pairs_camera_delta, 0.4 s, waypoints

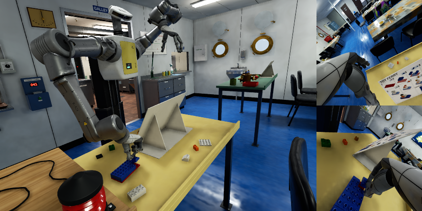R -114 239 732, 10 95 29, 49 -30 82, 0, tips 18 43 122, 20 58 124, 7 48 71, -11 45 63. L 75 -346 982, 0 94 34, -86 -17 48, 104, tips 9 10 133, 25 -112 135, 6 -113 135, -11 -113 131. Base. Camera 477, -8 -96 -27

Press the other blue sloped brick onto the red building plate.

R: position x=+0 y=+6 z=+1 rotation rx=+1.5 ry=+4.5 rz=-0.3 thumb thumb_x=+0 thumb_y=+3 thumb_z=-1 index index_x=+1 index_y=-3 index_z=-2 middle middle_x=+0 middle_y=+0 middle_z=+0 ring ring_x=+0 ring_y=+0 ring_z=+0
